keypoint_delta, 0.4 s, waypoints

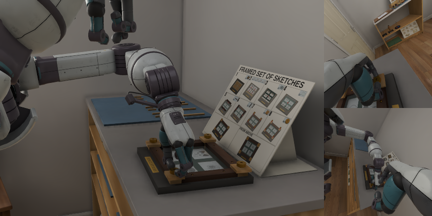R -96 44 681, 0 100 0, 38 0 93, 16, tips 24 32 133, 26 84 135, 8 55 93. L 38 385 849, 1 100 0, -46 1 89, 8, tips 24 -38 132, 26 -77 135, 9 -56 78. Base. Camera 427, 0 24 97, 100 0 0

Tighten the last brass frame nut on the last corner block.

R500500500498500495501500504t500500500m500500500 L500501499512501492483501503t501494497i501508497m500500500 B500500500
